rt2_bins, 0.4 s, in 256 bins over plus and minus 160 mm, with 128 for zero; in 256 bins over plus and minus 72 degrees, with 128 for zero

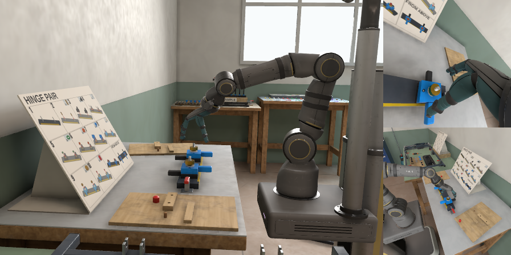R 406 -28 94, 1 0 -100, 85 -52 0, 81, tips 13 -11 103, 20 87 105, 5 90 105. Base. Camera 334 1143 327, 7 -98 -17, -100 -7 2

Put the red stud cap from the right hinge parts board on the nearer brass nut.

0 131 98 136 128 128 128 77 128 144 129 128 117 128 128 114 128 128 128 128
